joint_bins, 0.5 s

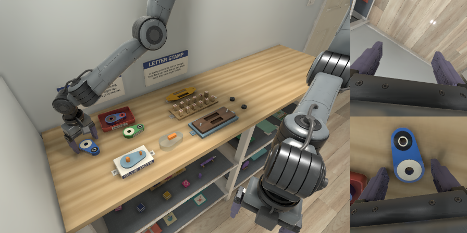R joints 26 6 34 42 24 -65 39, 467 -471 24, 0 0 -100, 100 -7 -1, 80. L joints 12 -2 -9 81 7 -93 2, 499 182 153, 0 0 -100, 0 100 0, 94. Torso joints 786. Base. Camera 749 116 635, -65 -38 -66, -50 86 -1

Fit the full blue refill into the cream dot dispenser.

133 131 130 113 123 137 132 136 128 128 128 128 128 128 128 255 128 128 128 128
